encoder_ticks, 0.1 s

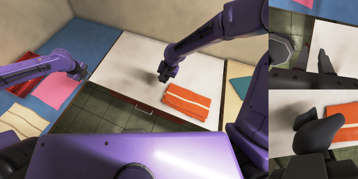R joints 142 1 11 114 -7 -34 56, 451 -180 907, 1 0 -100, -43 -90 -1, 24. L joints 113 71 53 122 -79 -71 -44, 467 270 916, 24 -11 -97, 87 -41 26, 29. Torso joints 766. Base. Camera 112 -1 1461, 44 -1 -90, -2 -100 0
3664,2059,2177,3346,1970,1662,2683,24,3339,2859,2653,3435,1152,1242,1544,29,766,0,0,2048

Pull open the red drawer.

3664,2059,2177,3346,1970,1662,2683,14,3339,2859,2653,3434,1152,1242,1544,29,766,-5,0,2048
